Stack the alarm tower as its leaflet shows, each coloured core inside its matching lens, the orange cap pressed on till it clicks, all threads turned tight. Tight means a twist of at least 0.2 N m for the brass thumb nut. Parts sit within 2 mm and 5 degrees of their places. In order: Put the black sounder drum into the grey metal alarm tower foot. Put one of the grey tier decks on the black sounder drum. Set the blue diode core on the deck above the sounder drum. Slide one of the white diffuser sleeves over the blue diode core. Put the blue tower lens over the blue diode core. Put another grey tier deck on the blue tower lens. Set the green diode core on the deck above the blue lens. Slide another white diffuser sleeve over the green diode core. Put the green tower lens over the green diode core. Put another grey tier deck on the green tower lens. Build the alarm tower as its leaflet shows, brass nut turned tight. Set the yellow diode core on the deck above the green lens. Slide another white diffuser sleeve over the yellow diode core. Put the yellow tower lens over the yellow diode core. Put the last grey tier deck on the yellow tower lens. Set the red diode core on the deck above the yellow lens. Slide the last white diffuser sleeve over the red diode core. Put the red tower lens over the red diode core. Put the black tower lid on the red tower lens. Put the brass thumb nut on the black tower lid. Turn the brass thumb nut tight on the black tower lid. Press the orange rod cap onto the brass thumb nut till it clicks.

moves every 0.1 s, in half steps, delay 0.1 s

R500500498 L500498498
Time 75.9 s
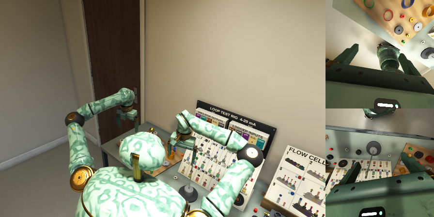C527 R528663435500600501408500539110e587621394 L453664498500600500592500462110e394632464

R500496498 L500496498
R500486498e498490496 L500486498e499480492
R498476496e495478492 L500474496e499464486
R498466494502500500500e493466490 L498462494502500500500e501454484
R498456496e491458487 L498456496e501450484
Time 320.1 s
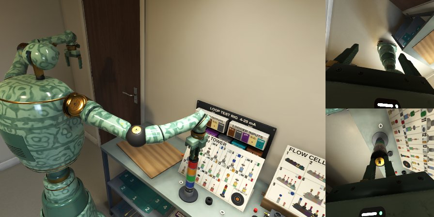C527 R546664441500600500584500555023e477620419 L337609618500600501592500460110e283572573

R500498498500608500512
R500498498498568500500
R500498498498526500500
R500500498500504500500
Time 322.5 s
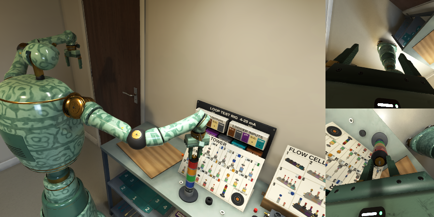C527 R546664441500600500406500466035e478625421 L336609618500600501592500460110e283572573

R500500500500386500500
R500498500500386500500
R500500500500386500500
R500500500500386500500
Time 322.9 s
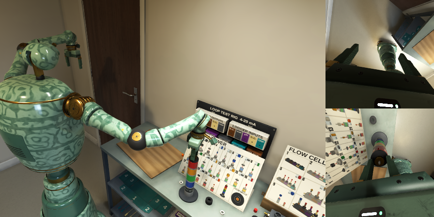C527 R546664441500600500462500408035e478628423 L337609618500600501592500460110e283572573

R500500498500386500500
R498498500500386500500
R498498500500386502500
R500500500500386502500
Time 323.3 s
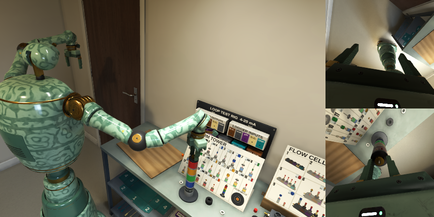C527 R546664441500600500542500409035e478630425 L337609618500600501592500460110e283572573

R500500500502394500500
R500500500502432500500
R500498500500474500500
hold
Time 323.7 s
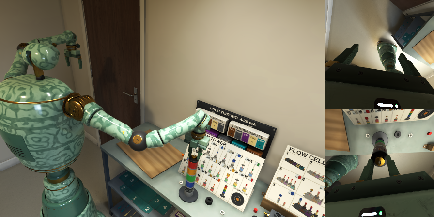C527 R546664441500600500587500450035e478632427 L337609618500600501592500460110e283572573

hold
R498500498500500500484
hold
hold
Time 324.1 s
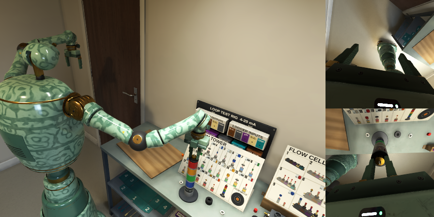C527 R546664441500600500587500451024e478632427 L337609618500600501592500460110e283572573

hold
R500500500500526500500
R500500500500570500493
R500500498500602500504
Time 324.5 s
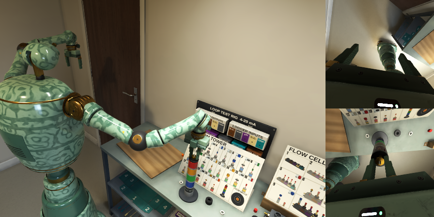C527 R546664441500600500579500439023e478632427 L336609618500600501592500460110e283572573

R500500498500612500500
R500500498498614498500
R500500498498614498500
R500500498498614500500
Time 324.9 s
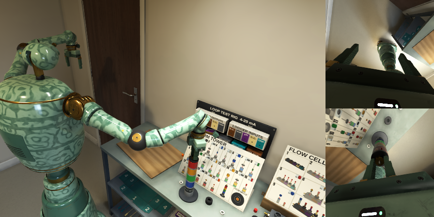C527 R546664441500600500511500401023e478629424 L336609618500600501592500460110e283572573

R500500498498614500500
R500500498498614500500
R500500498498614500500
R500500496498614500500
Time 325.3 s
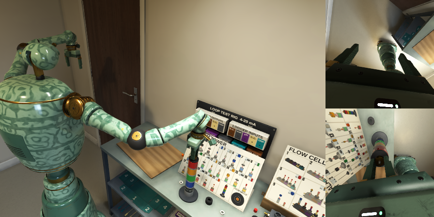C527 R546664441500600501434500425023e478627422 L336609618500600501592500460110e283572573

R500500496498614500500
R500500496498614500500
R500500498498614500500
R500500496498614500500
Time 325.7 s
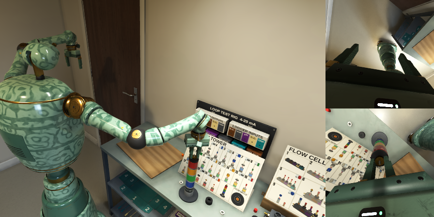C527 R546664441500600500400500497023e478625421 L336609618500600501592500460110e283572573

R500500496498614500500
R500500496498614500500
R498500496498614498500
R498500496498614498500
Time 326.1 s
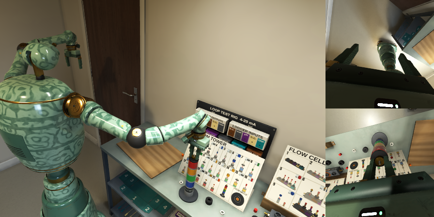C527 R546664441500600500431500572023e478623420 L336609618500600501592500460110e283572573

R500500496498614500500
R500500498500614500500
R500500498498614500500
R498498496498614500500
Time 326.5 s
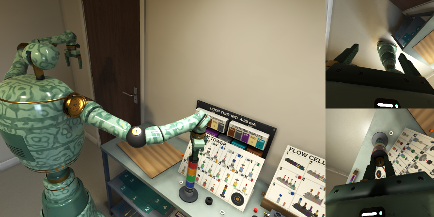C527 R546664441500600500506500600023e477621419 L337609618500600501592500460110e283572573

R498498496498614498500
R498498496498614498500
R500500498498614500500
R500500498500616500500
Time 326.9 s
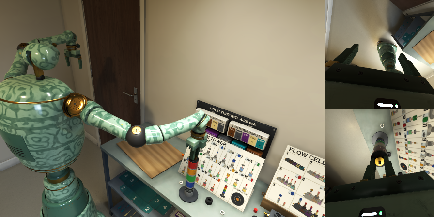C527 R546665441500600500577500564023e477620419 L337609618500600501592500460110e283572573

R500498498500616500500
R498498496500590498512
R498498498498546498500
hold
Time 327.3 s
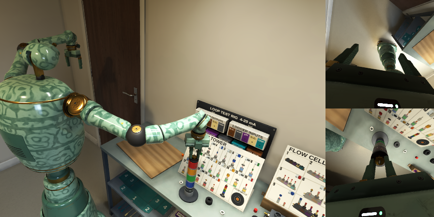C527 R546665440500600500600500498035e477619418 L337609618500600501592500460110e283572573

R500498500500500500500
R500500500500474500500e500494498
R500500500500430500500
R500500500500398500500
